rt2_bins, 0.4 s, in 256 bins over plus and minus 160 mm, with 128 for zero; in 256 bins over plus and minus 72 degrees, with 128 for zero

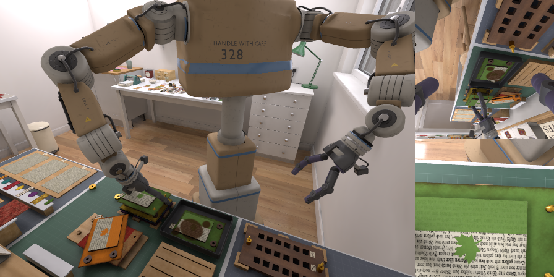R 182 -389 48, -33 27 -90, 63 77 0, 126, tips 0 -81 142, 0 81 142. L 413 35 196, -21 -53 -82, 93 -37 0, 95, tips 0 56 146, 0 -55 147. Base. Camera 735 -343 560, -84 26 -48, 29 96 1

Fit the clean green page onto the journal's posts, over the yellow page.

0 128 128 121 128 128 128 0 128 128 128 128 128 128 128 128 128 128 128 128 63 128 128 128 128 128 128 128 128 128
